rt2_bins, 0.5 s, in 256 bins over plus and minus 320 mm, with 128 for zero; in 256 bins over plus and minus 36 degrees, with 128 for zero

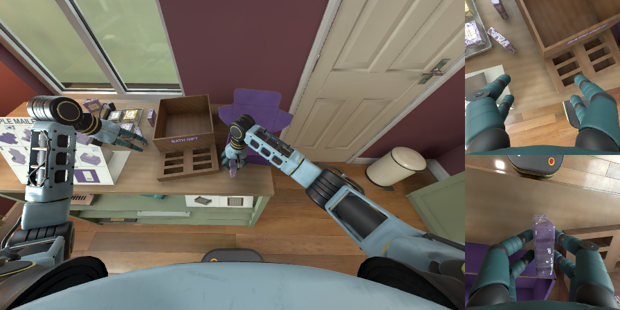R 486 1 900, -2 14 -99, -13 98 14, 20, tips 19 -18 131, 19 18 131, -19 18 131, -19 -18 131. L 501 391 1034, 36 -11 -93, -28 -96 0, 96, tips 19 56 131, 19 -56 131, -19 -56 131, -19 56 131. Base. Head 0 54. Camera 127 2 1476, 58 0 -82, 0 -100 0

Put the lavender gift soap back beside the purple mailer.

0 128 128 119 128 128 128 240 128 122 130 128 138 133 128 138 133 128 118 134 128 128 128 128 128 128 35 128 128 128 128 128 128 128 128 128 128 128 128 128 128 128 128 128
